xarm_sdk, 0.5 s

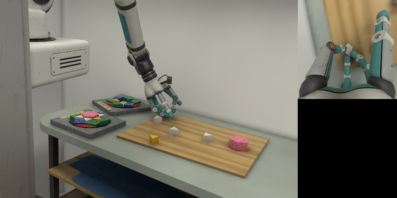R 671 -148 37, 8 -55 -83, -12 82 -56, 16, tips 0 -15 145, 99 -32 141, 10 13 146, -10 13 145, -90 -30 145. Base. Camera -445 -509 416, 89 36 -27, 39 -92 7
arm.set_servo_cartesian([671.1, -147.7, 36.6, -146.0, 0.0, -171.4])
arm.set_gripper_position(86)
arm.move_thumb(0.0, -15.3, 144.8)
arm.move_index(98.6, -31.9, 140.9)
arm.move_middle(9.6, 13.1, 145.5)
arm.move_ring(-9.6, 13.4, 145.3)
arm.move_little(-90.4, -29.6, 144.8)
base.move(0.0, 0.0, 0.0)

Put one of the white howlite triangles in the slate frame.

arm.set_servo_cartesian([668.7, -132.6, 36.0, -155.5, 0.0, -171.4])
arm.set_gripper_position(111)
arm.move_thumb(0.0, -18.5, 145.0)
arm.move_index(97.7, -31.8, 141.7)
arm.move_middle(12.5, 15.7, 145.6)
arm.move_ring(-12.0, 15.8, 145.4)
arm.move_little(-90.9, -29.8, 144.5)
base.move(-0.3, -0.2, 0.0)
